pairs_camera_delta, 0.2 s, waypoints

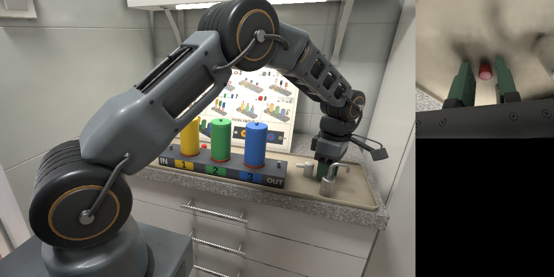R 316 90 632, 2 91 40, -65 32 -69, 30. Camera 364, -2 -91 -40

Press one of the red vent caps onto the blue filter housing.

position x=+0 y=+0 z=+0 grip=-30
